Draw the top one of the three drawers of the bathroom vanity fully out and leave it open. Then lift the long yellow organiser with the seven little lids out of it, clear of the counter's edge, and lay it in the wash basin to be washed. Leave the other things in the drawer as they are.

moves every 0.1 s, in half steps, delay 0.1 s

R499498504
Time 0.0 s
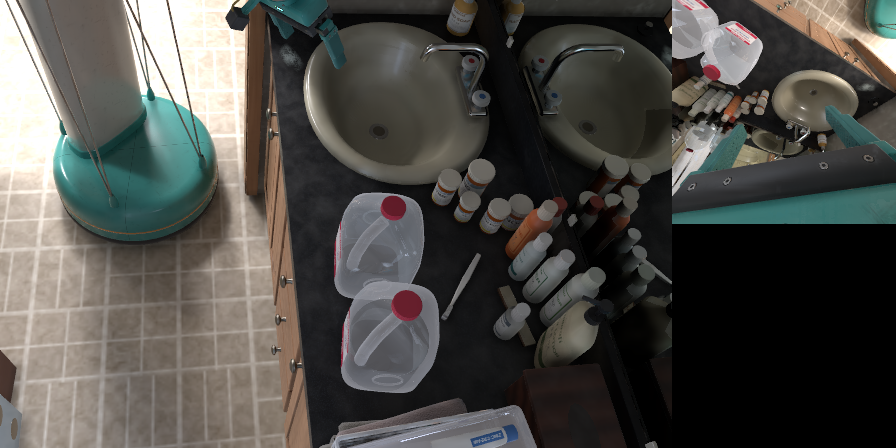C559 R517691444539592509431522569110e444653455

R499500504
R499506504e501508498
R499514504e501516498
R499522504e501524498
R501530502e499530498
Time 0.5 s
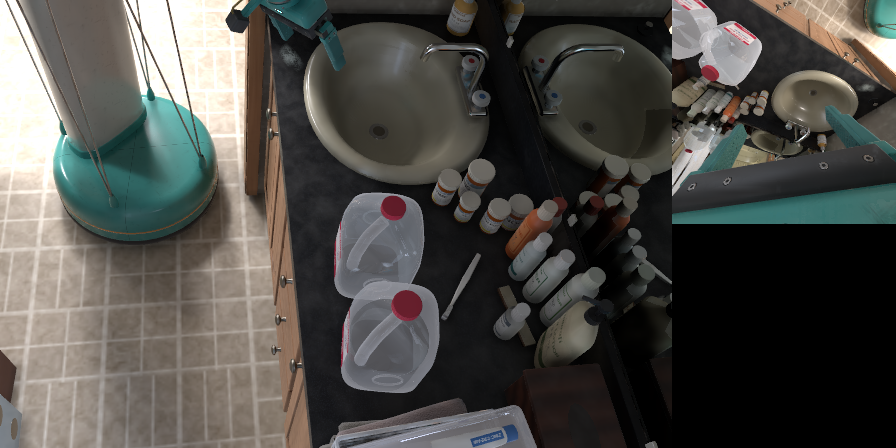C559 R517693444539592509431522569110e445655455

R501538502e499538498
R499544504e499544498
R499548504e500548500
R499542502e500544500
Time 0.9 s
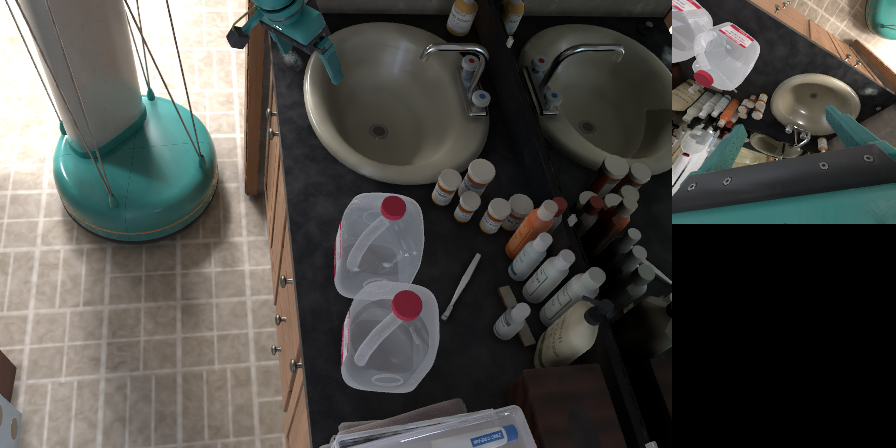C559 R517701444539592509431522569110e444663455

R499538502e499538498
R499534502e499536498
R499534504e499538498
R499538504e501542498
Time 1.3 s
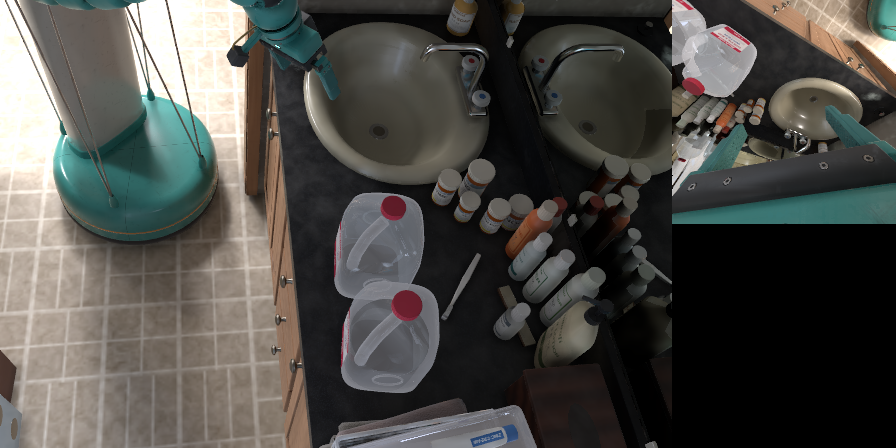C559 R517710444539592509431522569110e444672455

R499540502e501544498
R499538502e501540496
R499540504e499540498
R499538504e499540498
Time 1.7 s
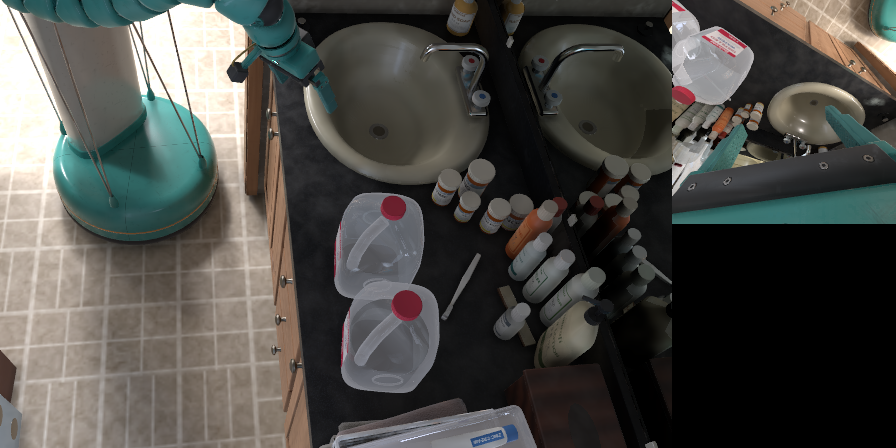C559 R517719444539592509431522569110e444681455

R499540502e501544498
R501540502e501542498
R501538504e501540498
R499540504e499542498
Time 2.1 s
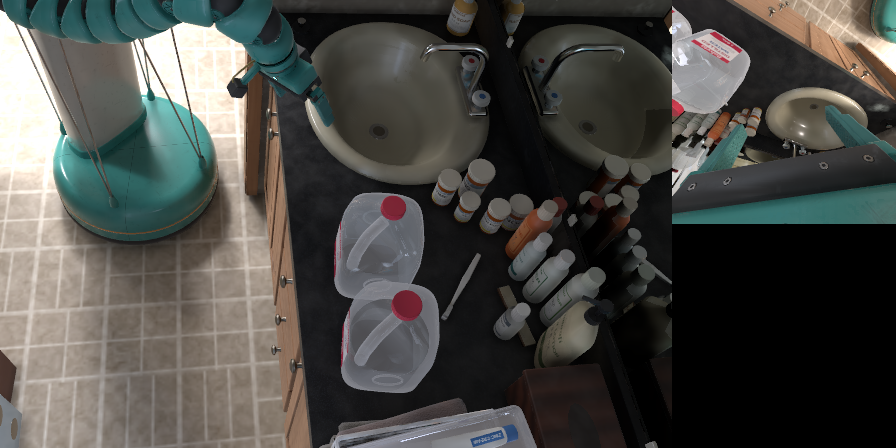C559 R517728444539592509431522569110e444690455

R499544504e500546500
R499538502e501542498
R499536502e501540498
R499538502e499540498
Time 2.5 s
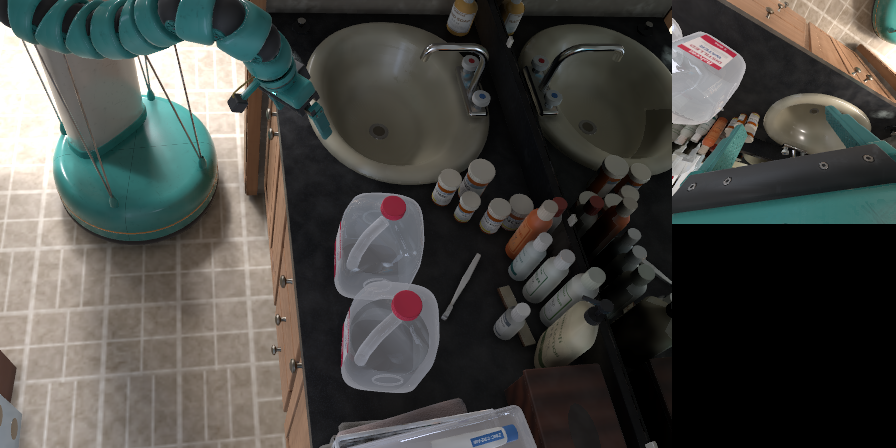C559 R517737444539592509431522569110e444699455

R501538504e499540498
R501538502e501542498
R499542502e501546498
R499542504e500544500
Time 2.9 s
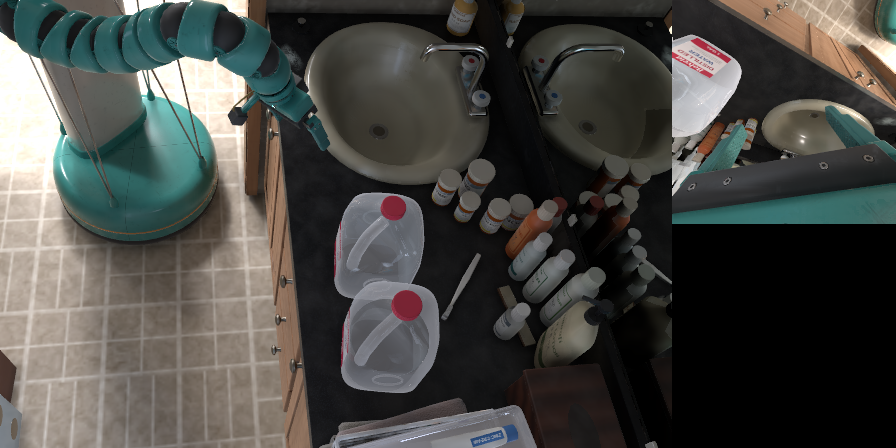C559 R517746444539592509431522569110e444707455

R499540504e500540500
R499532502e499534498
R501530502e501534498
R501534502e501538498
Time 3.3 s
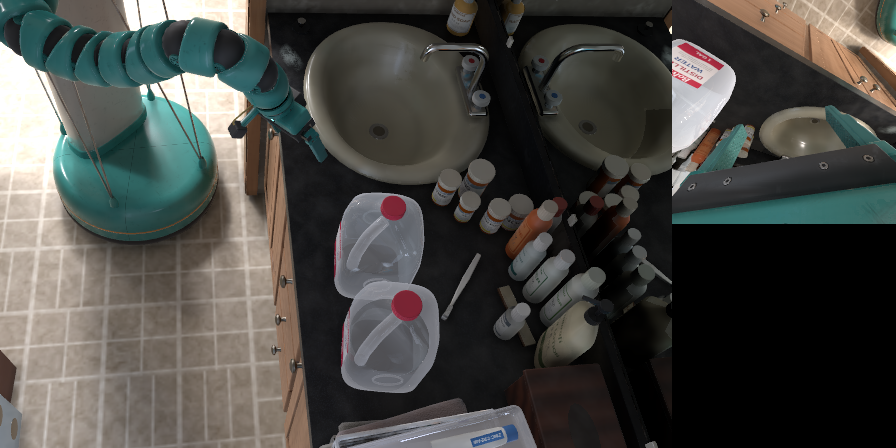C559 R517754444539592509431522569110e444716455

R499542504e499544498
R499544504e499546498
R499540502e501544498
R501534502e501540498
